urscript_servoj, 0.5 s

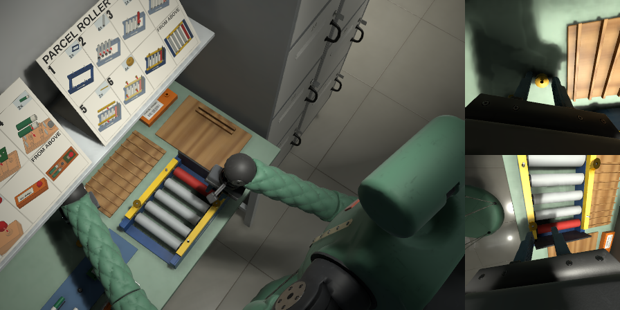R joints 0 4 -34 127 3 -107 110, 509 31 174, 25 17 -95, 93 23 28, 36. L joints 25 25 -24 80 31 -94 2, 798 333 14, 0 0 -100, -26 -97 0, 39. Torso joints 933. Base. Camera 129 505 1742, 25 -35 -90, -75 -66 5
servoj([-0.0069, 0.0637, -0.5870, 2.2174, 0.0462, -1.8644, 1.9264]) # right
rq_move(172) # right
servoj([0.4285, 0.4365, -0.4244, 1.3897, 0.5454, -1.6348, 0.0323]) # left
rq_move(163) # left
set_torso([0.933])
set_base([0.000, 0.000, 0.0000])

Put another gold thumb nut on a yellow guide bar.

servoj([0.4277, 0.4390, -0.4202, 1.3989, 0.5502, -1.6392, 0.0331]) # left
rq_move(223) # left
set_base([0.000, 0.000, 0.0001])
